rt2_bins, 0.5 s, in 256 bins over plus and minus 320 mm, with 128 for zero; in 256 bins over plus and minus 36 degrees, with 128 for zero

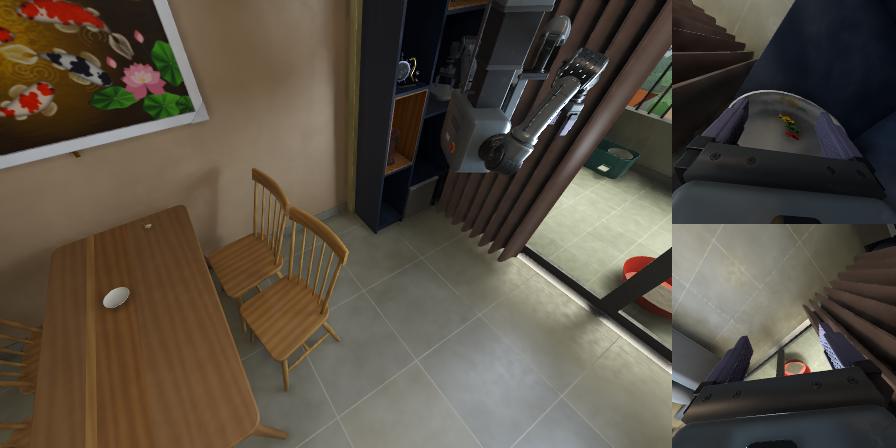R 390 44 1305, 0 0 -100, 0 100 0, 94. L 93 872 1172, 0 0 -100, -88 48 0, 94. Base. Camera -555 -1199 1950, -4 69 -73, 100 4 -2

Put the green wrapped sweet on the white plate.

0 128 128 128 128 128 128 0 128 128 128 128 128 128 0 132 169 128
